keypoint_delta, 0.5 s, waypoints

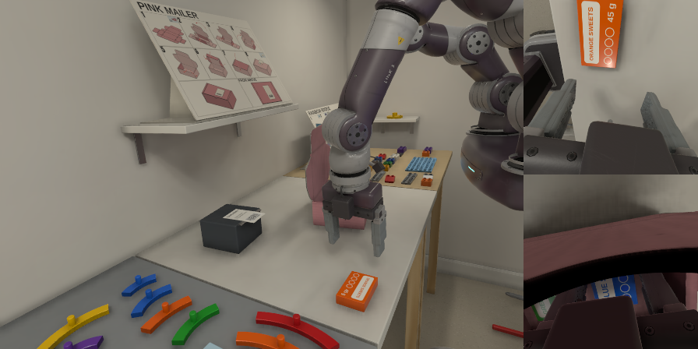R 219 361 923, -16 98 6, 39 0 92, 63. L 156 300 553, 10 99 14, -76 -1 65, 80. Base. Camera 1181, -2 27 96, 100 8 0

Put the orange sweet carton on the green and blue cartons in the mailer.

R504432504500499502501499501 L490530447491501493505499510 B500500500
